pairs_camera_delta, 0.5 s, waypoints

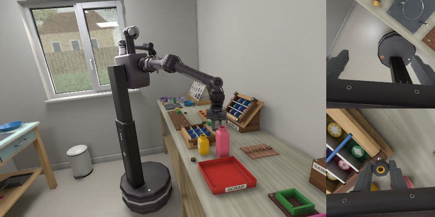R 330 129 1010, 10 95 30, 87 6 -49, 28. L -98 -407 1839, 10 95 29, 62 17 -76, 110. Base. Camera 552, -10 -95 -30

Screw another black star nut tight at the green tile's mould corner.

R: position x=-1 y=+0 z=+2 grip=-12 | L: position x=+0 y=+0 z=+0 rotation rx=+0.0 ry=+0.0 rz=-0.1 | base forward=+0 left=+0 turn_left=+0.0
